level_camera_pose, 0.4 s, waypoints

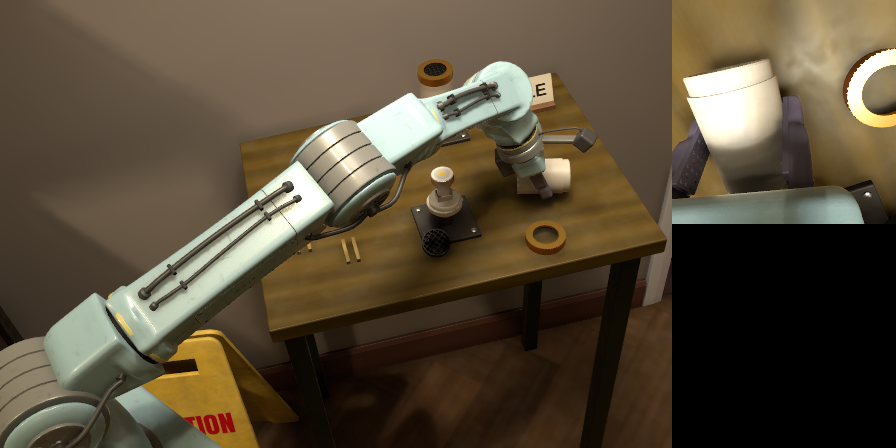R 205 886 896, 39 92 -5, -11 -1 -99, 52. Camera 922, -10 71 69, 99 13 0
R551722474539592495489499401052

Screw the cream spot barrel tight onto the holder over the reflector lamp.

R540721473530592474437499422043
